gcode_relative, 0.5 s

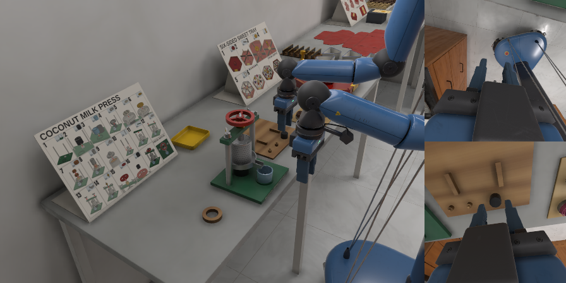R 444 -244 64, 0 0 -100, -44 -90 0, 39. L 380 200 175, 0 0 -100, -40 -92 0, 34. Base. Camera 436 1015 788, 19 -82 -54, -98 -19 -6

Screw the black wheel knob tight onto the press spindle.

T1 G91 G1 X-0.9 Y0.0 Z-17.9
